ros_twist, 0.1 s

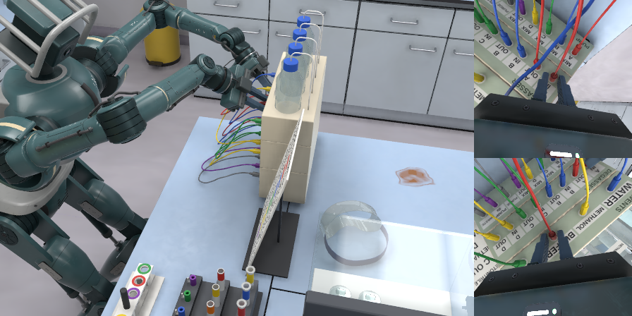R 563 156 244, 71 36 -61, -1 86 50, 19. L 561 345 158, 71 -35 -61, 1 87 -49, 19. Base. Camera 771 -1043 1048, -18 75 -64, 97 23 0

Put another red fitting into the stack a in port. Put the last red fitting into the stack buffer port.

right_twist: {linear: {x: -0.043, y: -0.021, z: 0.037}, angular: {x: 0.00, y: 0.00, z: 0.00}}
right_gripper: {position: 0.019}
left_twist: {linear: {x: -0.046, y: 0.027, z: 0.042}, angular: {x: 0.00, y: 0.00, z: 0.00}}
left_gripper: {position: 0.019}
cmd_vel: {linear: {x: -0.004, y: -0.001}, angular: {z: 0.00}}
